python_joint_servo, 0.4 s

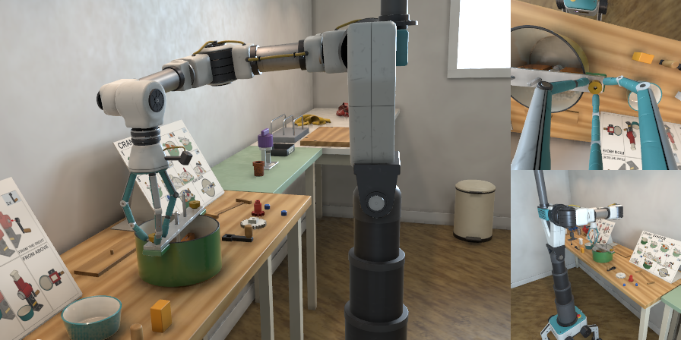R joints 87 6 -97 82 -92 82 -170, 463 136 136, 0 0 -100, 42 91 0, 32, tips 0 -22 200, 19 12 200, -19 11 199. Torso joints 463. Base. Camera -14 1135 542, 24 -94 -24, -97 -23 -4
arm.servo_j([1.518, 0.111, -1.694, 1.427, -1.609, 1.434, -2.961])
arm.gripper.move(0.032)
arm.move_thumb(0.000, -0.022, 0.200)
arm.move_index(0.019, 0.012, 0.200)
arm.move_middle(-0.019, 0.011, 0.199)
torso.move(0.463)
base.move(0.000, 0.000, 0.000)

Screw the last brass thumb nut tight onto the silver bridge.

arm.servo_j([1.516, 0.112, -1.691, 1.425, -1.611, 1.435, -2.792])
arm.gripper.move(0.010)
arm.move_thumb(0.000, -0.019, 0.199)
arm.move_index(0.013, 0.008, 0.200)
arm.move_middle(-0.015, 0.009, 0.199)
